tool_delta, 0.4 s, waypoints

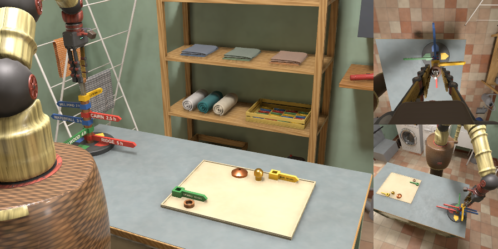R -434 492 1679, 0 100 0, 42 0 91, 32. Base. Camera 1619, -2 39 92, 100 4 0

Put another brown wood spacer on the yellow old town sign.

R500500548500500500498 B500500500
